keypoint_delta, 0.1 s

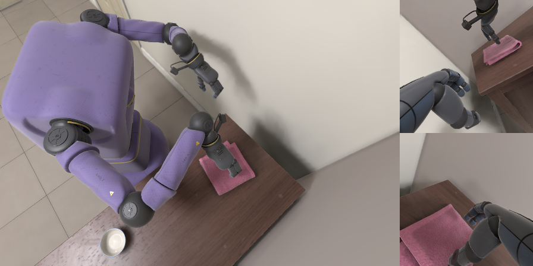R 62 704 187, 2 100 -3, 63 -4 -78, 71, tips 17 -3 105, 26 83 107, 7 83 107. L 14 684 474, 14 98 -10, -81 17 56, 43, tips 17 -11 106, 26 -70 106, 7 -70 106. Camera 776, -3 92 40, 100 4 0

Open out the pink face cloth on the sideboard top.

R508515499498500505499500495t500500500i500501500m500501499 L500501500497500503504499498t500500500i500500500m500500500
